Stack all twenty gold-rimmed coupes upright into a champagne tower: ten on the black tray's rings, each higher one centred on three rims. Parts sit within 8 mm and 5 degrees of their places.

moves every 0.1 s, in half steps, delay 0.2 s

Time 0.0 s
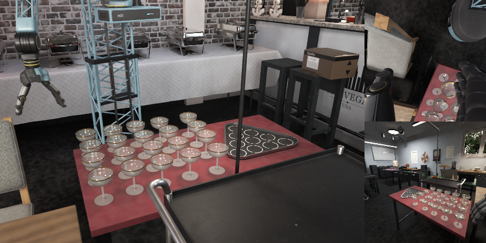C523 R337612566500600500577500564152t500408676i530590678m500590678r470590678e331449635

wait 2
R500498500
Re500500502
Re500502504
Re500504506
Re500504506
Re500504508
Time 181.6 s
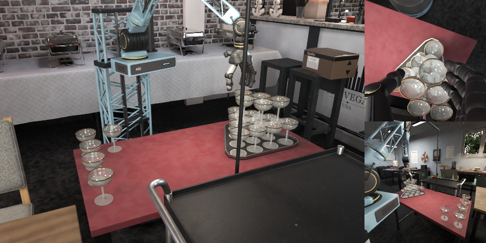C523 R563602612500600500579500561102t500437676i530554678m500563678r470554678e472466638

R391516472500514502500
R391518470502514500500
R389518470502514500500
R391516470500516502500
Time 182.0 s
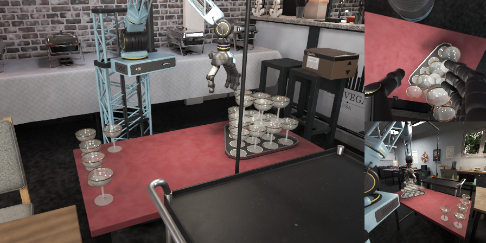C523 R542604606500600499585500552102t500437676i530554678m500563678r470554678e459459639

R391516470500516502500
R391516470500514502500
R390516468500514500500
R391516470500514500500
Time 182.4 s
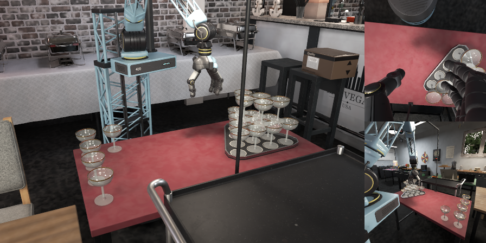C523 R519607600500600500590500543102t500437676i530554678m500563678r470554678e448455640

R391516470500516502500
R391518470500516502500
R391518470500514500500
R391516470500514500500
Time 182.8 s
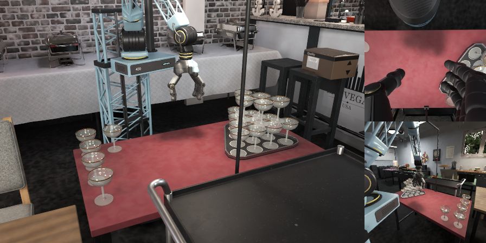C523 R497610594500600500594500533102t500437676i530554678m500563678r470554678e439453641

R391516470500514502500
R393516470500516502500
R391518470500516502500
R389516470500514500500
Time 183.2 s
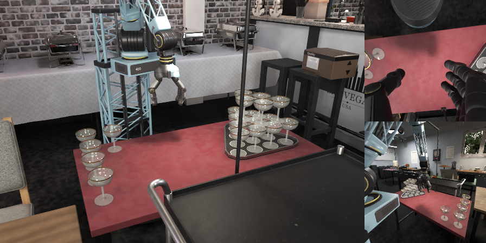C523 R475614587500600500597500523102t500437676i530554678m500563678r470554678e429452640

R391516470500514500500
R391516472500514500500
R391518472500516502500e447512489
R391518470500516502500e447514487
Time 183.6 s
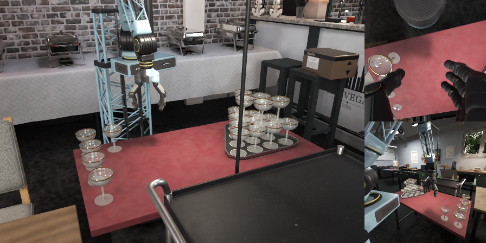C523 R453617581501600500599499513102t500437676i530554678m500563678r470554678e419453639

R393518470500514502500
R399520470498514500500
R411524475498514500500
R429528480500516502500
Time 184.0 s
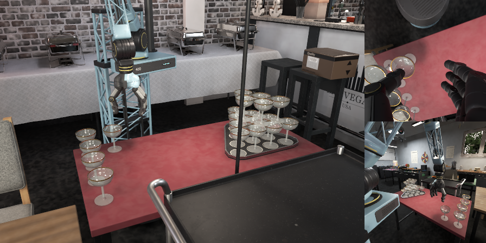C523 R431621575500600500600500503102t500437676i530554678m500563678r470554678e408456636

R449530487500516502500
R468528492500514502500
R480522495498514500500
R494516498498512500500
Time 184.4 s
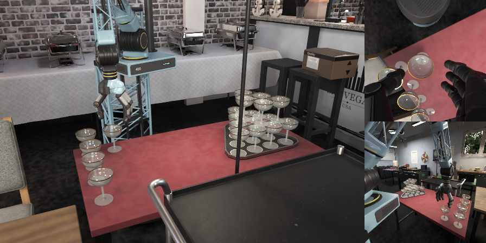C523 R416627571500600500600500492102t500437676i530554678m500563678r470554678e401460632

R500512500500510502500
hold
R500502500500502500500
hold
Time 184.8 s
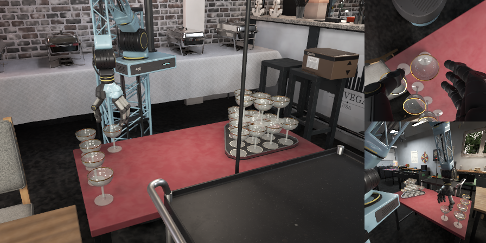C523 R414630570500600500599500483102t500437676i530554678m500563678r470554678e401462629

hold
hold
hold
R500512500
R502528500
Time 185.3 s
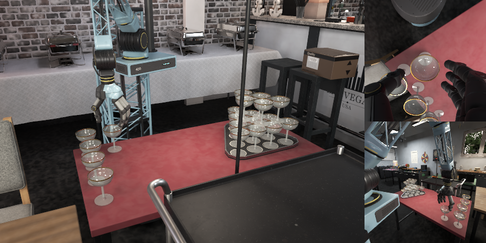C523 R414631570500600500598500482102t500437676i530554678m500563678r470554678e401462629

R502542500
R500544500
R498536500
R500524500
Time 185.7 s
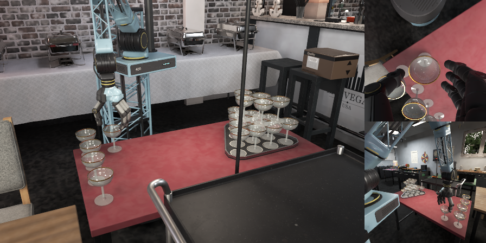C523 R414636570500600500598500482102t500437676i530554678m500563678r470554678e402465626

R500512500
hold
hold
hold
